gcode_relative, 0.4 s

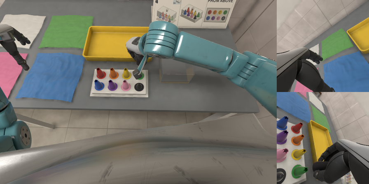R 441 -61 124, 12 -18 -98, 86 52 1, 23, tips 15 25 124, 21 64 125, 4 62 125. L 481 330 182, 0 0 -100, -98 -19 0, 96, tips 15 12 123, 21 -106 124, 4 -106 125. Base. Head -9 66. Camera 118 -9 546, 40 -6 -91, -15 -99 0

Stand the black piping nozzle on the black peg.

T1 G91 G1 X-58.5 Y12.4 Z-20.9 A0.5 B0.5 C3.3 S7.8
